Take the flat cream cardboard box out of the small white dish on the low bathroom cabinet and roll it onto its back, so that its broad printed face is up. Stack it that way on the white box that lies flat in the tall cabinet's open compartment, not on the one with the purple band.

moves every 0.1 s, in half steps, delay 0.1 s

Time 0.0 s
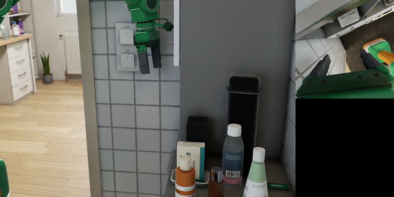C516 R499564546510599494459499409094e440478512

hold
R497496492503502497500
R492494479510506493500
R489492462516510490500
R485492451519514487500
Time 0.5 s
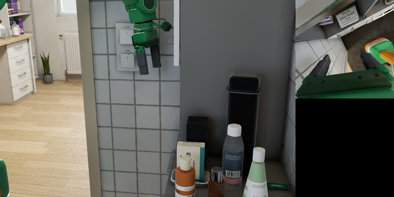C516 R498563542515599500456507411094e435473505

R483492442521520488500
R482492434525522489500
R483496431525524494500
R486502430523526497500
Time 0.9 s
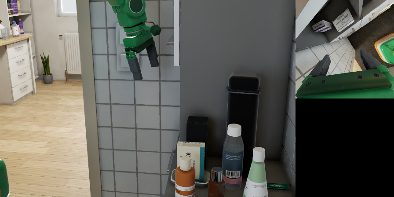C516 R494563529524596515444526422094e427466487

R491504428522526499500
R496508428523526502500
R501510426522528506500
R503512422521528507500
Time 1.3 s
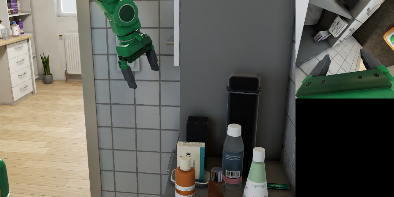C516 R493564513527592526429538440094e425465468

R512514422518528508500
R517514420517530512500
R522518418516530514500
R527520418515528516500
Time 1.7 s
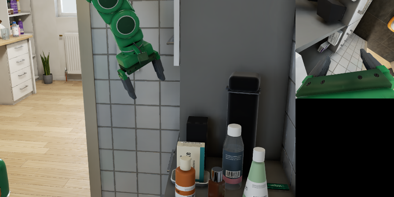C516 R497568496527590533416539463094e429467449

R534520416514528517500
R538520416514528517500
R545520417514528517500
R546518418513526519500
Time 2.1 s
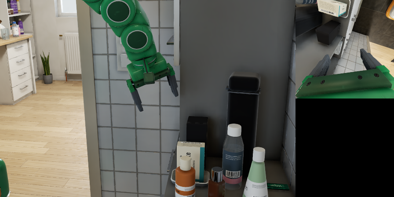C516 R505572478522590539406530486094e437473433

R547520420512524521500e550530448
R548522423512524523500
R547520427512522523500
R542522433512520521500
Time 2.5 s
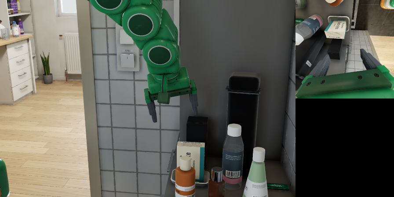C516 R515577461514589544401513505094e449480421

R535518443511518518500
R526516457508514517500
R517510473506508511500
hold
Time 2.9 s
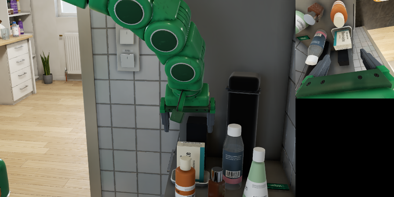C516 R520580451508587549401500516094e457487414

hold
hold
hold
R500522504
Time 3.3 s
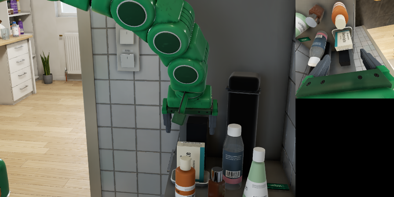C516 R521580451508587549401500516094e457487414

R500544509
R502558514500502500500
R501562516
R501562518
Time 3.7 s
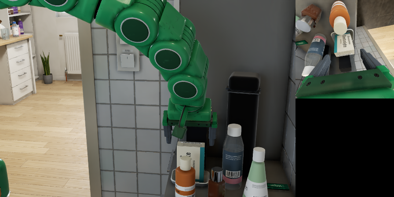C516 R521592453508587550401499517094e461494414

R501556516
R501544512
R500530509
R500516504499502497500
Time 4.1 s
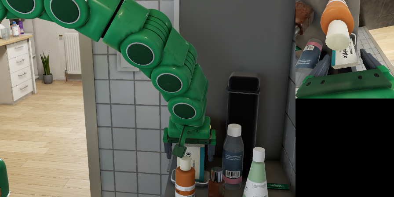C516 R521602456508587550401499516094e464500416

hold
hold
R501498498500500500460
R500498500500500500460
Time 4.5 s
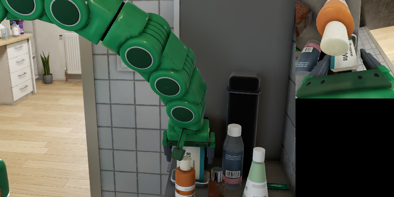C516 R521602456509587549401500517086e464501416

R500500500500500500460
R500500500500500500460
R500500500500500500490
R500500500500500500490
R500500500500500500490
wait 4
R498492499495494496500
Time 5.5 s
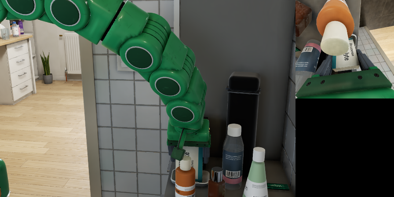C516 R521602456509587549401500517072e464501416

R494486499491488491500
R488480501486484487500
R485476504483482484500
R480476506482478483500
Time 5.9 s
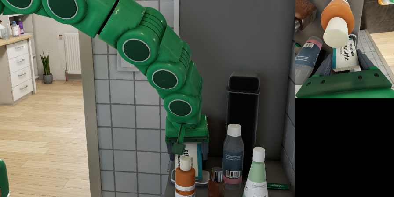C516 R520599457512589543401509508072e460494419

R473480507480476482500
R468480512480476482500
R462482516481476480500
R456490519482474483500
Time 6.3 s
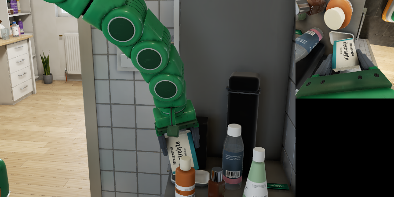C516 R514595459519593532403523488072e451486426

R454492523482474483500
R455496530482474483500
R460498534480474482500
R465498539481474485500
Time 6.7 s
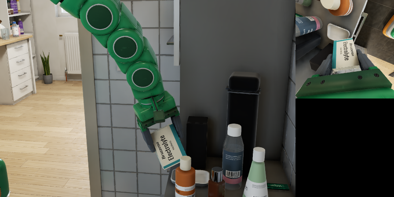C516 R504594465526594523412533466072e442481437

R468496540481474485500
R473500545482474483500
R480500548482474481500
R480502553482474483500
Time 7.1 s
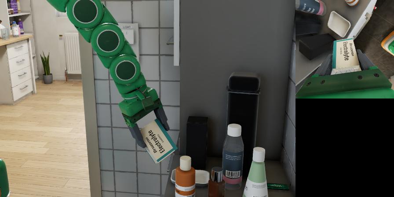C516 R498594474535592515426537445072e434478452

R481502555482476483500
R489502557482474481500
R493502558482474481500
R494504557482474481500
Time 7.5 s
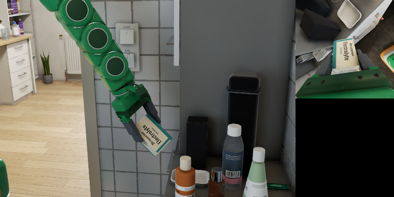C516 R495595486545589510443537427072e427479472

R496504553480474482500
R500504553480476482500
R505502553482476481500
R506502549482474481500
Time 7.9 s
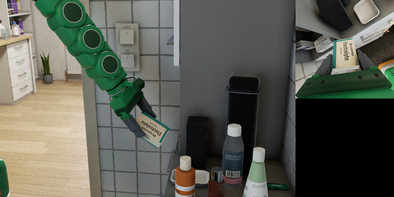C516 R495596498555583507463532413072e419484492

R510502546481474480500
R512504545481476480500
R512504545481476480500
R516504547481474480500e465552567
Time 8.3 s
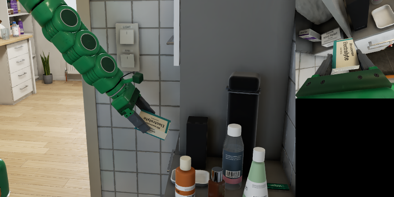C516 R497596508565575507485522404072e411493508

R518506543481474480500e468556560
R519506540482476481500
R520504538482478481500
R520504533485480484500
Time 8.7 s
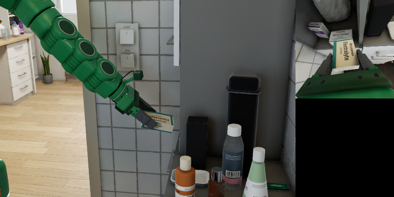C516 R501598517574567510505509401072e405506520

R517504525488484488500
R509504513493492492500
hold
hold
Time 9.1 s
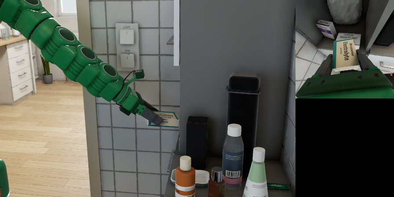C516 R503599522578562512515500401072e402512524

R500498500
hold
hold
R519502493501498494500
R541504488501496487500
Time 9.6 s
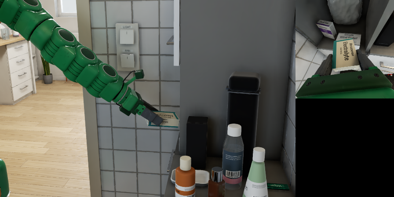C516 R504599522578561512515500401072e402514525

R556504484503496484500e529554500
R565504483504496482500e545546494
R568506491502496486500e559530487
R565510497500498491500e565516483
